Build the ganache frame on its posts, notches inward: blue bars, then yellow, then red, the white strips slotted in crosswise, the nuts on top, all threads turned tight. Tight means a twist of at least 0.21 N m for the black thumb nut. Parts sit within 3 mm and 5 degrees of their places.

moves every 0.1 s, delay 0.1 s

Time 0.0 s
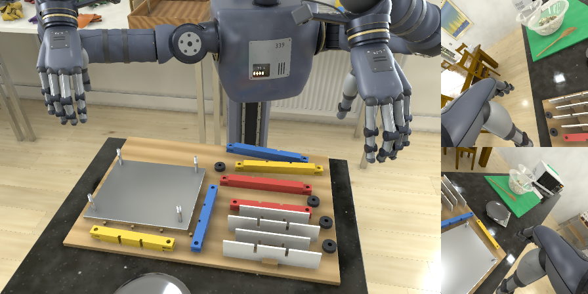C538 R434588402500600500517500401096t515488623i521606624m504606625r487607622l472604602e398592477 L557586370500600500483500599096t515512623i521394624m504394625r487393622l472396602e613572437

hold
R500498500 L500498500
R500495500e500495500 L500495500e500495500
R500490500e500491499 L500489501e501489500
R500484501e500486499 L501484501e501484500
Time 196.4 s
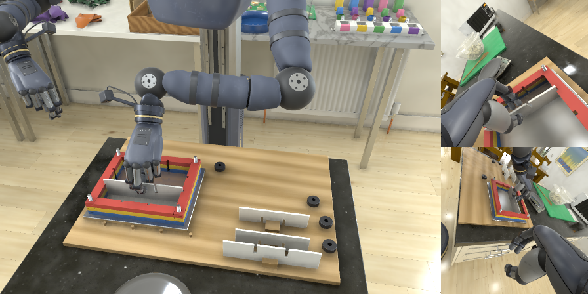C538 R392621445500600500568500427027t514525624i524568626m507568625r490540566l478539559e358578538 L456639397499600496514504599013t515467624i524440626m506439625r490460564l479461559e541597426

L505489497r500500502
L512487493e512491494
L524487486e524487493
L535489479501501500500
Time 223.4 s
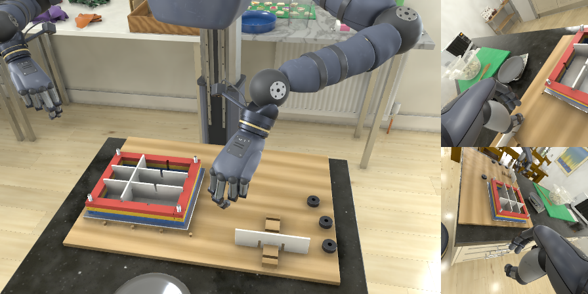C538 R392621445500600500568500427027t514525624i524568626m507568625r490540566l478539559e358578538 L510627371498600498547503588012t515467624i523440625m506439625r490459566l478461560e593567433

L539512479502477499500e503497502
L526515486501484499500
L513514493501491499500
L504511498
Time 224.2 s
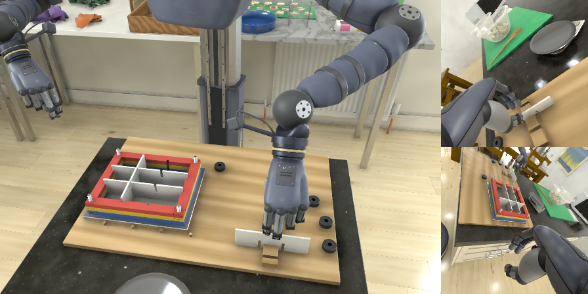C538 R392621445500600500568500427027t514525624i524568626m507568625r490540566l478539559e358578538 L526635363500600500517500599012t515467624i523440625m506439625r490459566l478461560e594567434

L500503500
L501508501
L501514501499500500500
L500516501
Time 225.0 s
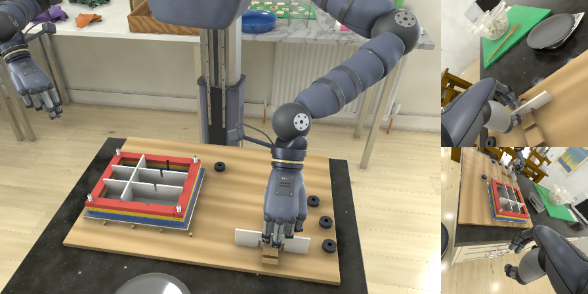C538 R392621445500600500568500427027t514525624i524568626m507568625r490540566l478539559e358578538 L526642363500600499517501599012t515467624i523440625m506439625r490459566l478461560e593570434

hold
Lt500495500i501505500m500504500
hold
Li500505500m500504500
Lt500496500i500506500m500504500
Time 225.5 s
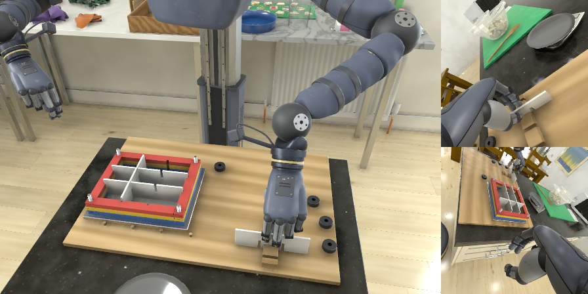C538 R392621445500600500568500427027t514525624i524568626m507568625r490540566l478539559e358578538 L526642363500600499517501599004t515462624i524444626m506443625r490459566l478461560e593570434

Lt500496500m500504500
Lt500501500i500501499m500504500
Lt501498499i499503499m501500500
L500501500t501489496i498506498m500503498r500500499l501500499
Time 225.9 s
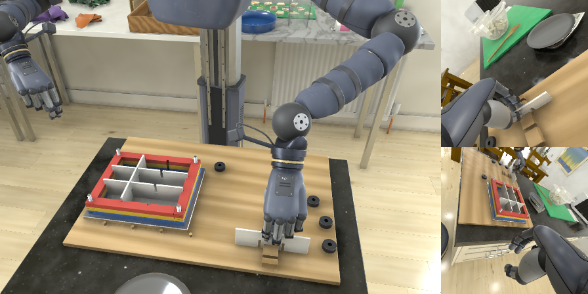C538 R392621445500600500568500427027t514525624i524568626m507568625r490540566l478539559e358578538 L526642363500600499517501599002t515463625i524446626m506446626r490459566l478461560e593570434

Lt502480493i498509497m500506496r500500497l501500497
Lt503477490i497512495m499509495
L500498500t503478491r500500497
L500494500r500500497l501500497
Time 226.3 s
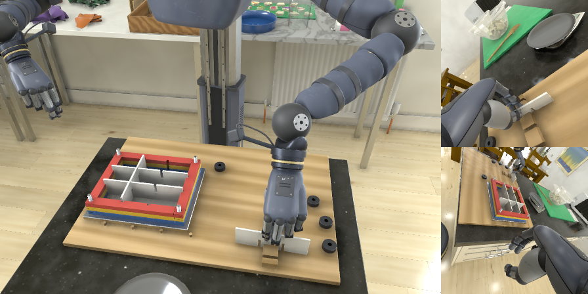C538 R392621445500600500568500427027t514525624i524568626m507568625r490540566l478539559e358578538 L526642363500600499517501599000t515460624i524447626m507446625r490460563l479461557e593570434

L500484500
L500471500r500500497
L500467500r500499497l500500498
L500472500
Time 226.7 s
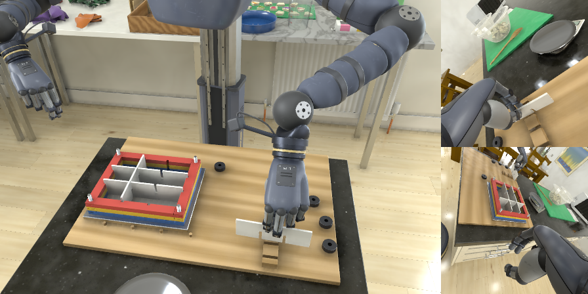C538 R392621445500600500568500427027t514525624i524568626m507568625r490540566l478539559e358578538 L526632363500600499517501599000t515460624i524448626m506446625r490460559l479461554e595566434

L500483501
L500493500r500499498l500499498
hold
hold
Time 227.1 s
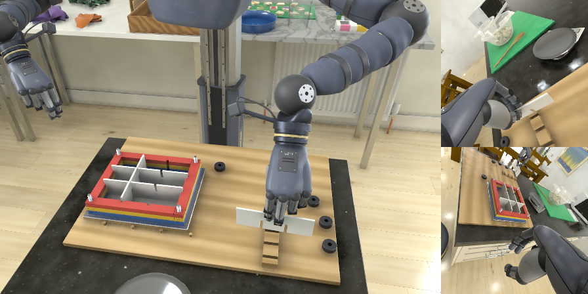C538 R392621445500600500568500427027t514525624i524568626m507568625r490540566l478539559e358578538 L526628363500600499517501599000t515460624i524448626m506446625r490458557l479460552e595565434

Lr500499499l500499499
Ll501501502
hold
hold
Ll501501502
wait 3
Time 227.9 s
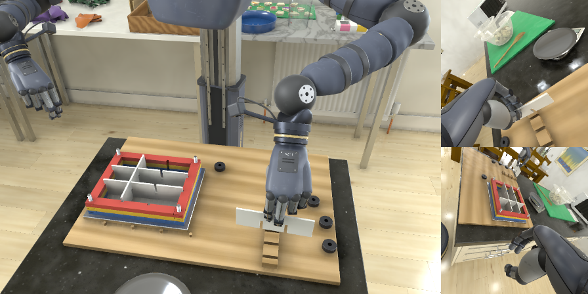C538 R392621445500600500568500427027t514525624i524568626m507568625r490540566l478539559e358578538 L526628363500600499517501599000t515460624i524448626m506446625r490458556l479462554e595565434

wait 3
L494499504500504500500
L486498509500510500500
L473497517500518500500
L462497523499526501500
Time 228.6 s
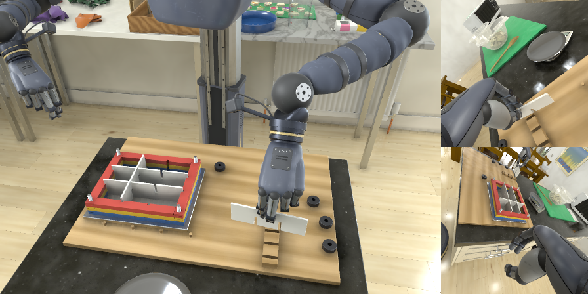C538 R392621445500600500568500427027t514525624i524568626m507568625r490540566l478539559e358578538 L520627367500600499531501595000t515460624i524448626m506446625r490458556l479462554e595565434

L451496530499534501500e493499492
L445495534499539501500
L442495535500541501500
L441496535500541501500
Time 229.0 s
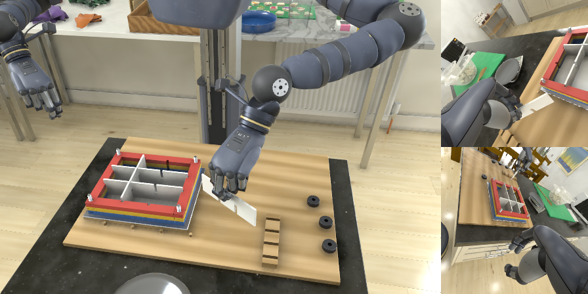C538 R392621445500600500568500427027t514525624i524568626m507568625r490540566l478539559e358578538 L498625381498600499576502565000t515460624i524448626m506446625r490458556l479462554e590566429

L441496535500541501500
L442495535500540502500
L448497531500536502500
L456499526500531501500
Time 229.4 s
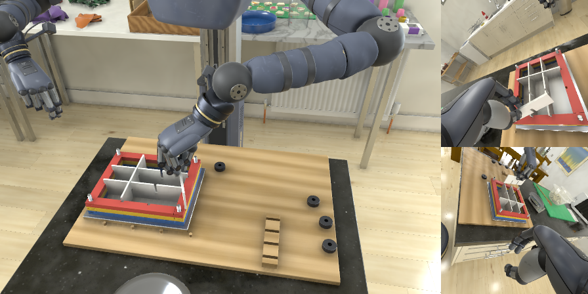C538 R392621445500600500568500427027t514525624i524568626m507568625r490540566l478539559e358578538 L474624395496600500599504513000t515460624i524448626m506446625r490458556l479462554e575571420

L469502519500523501500
L481504512500514501500
L492505506500506501500
L499504502
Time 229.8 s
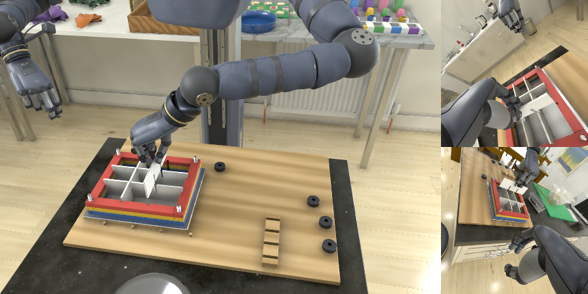C538 R392622445500600500568500427027t514525624i524568626m507568625r490540566l478539559e358578538 L464625401495600501599505490000t515460624i524448626m506446625r490458556l479462554e566573417

hold
hold
hold
hold
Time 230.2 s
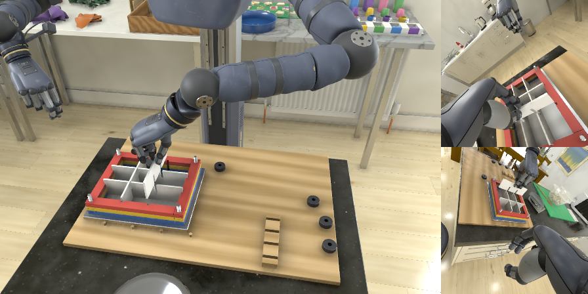C538 R392621445500600500568500427027t514525624i524568626m507568625r490540566l478539559e358578538 L464626401495600501599505490000t515460624i524448626m506446625r490458556l479462554e567574417

hold
L501502501
L501504501
L501506500
